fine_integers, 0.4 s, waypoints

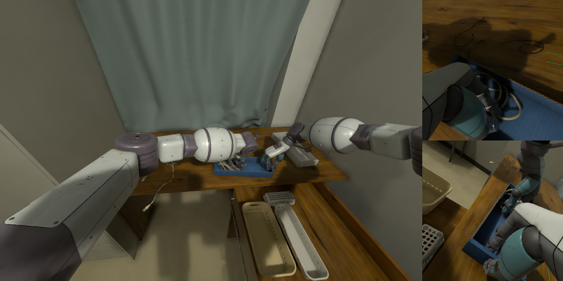R 768 -350 137, 0 0 -100, -4 100 0, 4, tips 22 42 153, 31 67 155, 6 66 154. L 772 -174 128, -3 -38 -93, -59 -74 32, 0, tips 19 -47 153, 30 -64 155, 6 -64 153. Base. Head 0 36. Camera 173 0 751, 81 0 -58, 0 -100 0
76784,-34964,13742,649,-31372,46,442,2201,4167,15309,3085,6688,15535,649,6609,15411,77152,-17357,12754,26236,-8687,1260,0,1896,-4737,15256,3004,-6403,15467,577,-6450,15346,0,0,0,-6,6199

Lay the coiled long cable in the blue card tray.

76796,-35018,13675,714,-31365,76,0,1962,5857,14723,2885,5286,14934,549,6608,15410,77271,-17288,12621,26244,-8685,1261,2646,2185,-3621,15280,2963,-8184,15367,593,-8342,15468,2,0,4,-6,6175
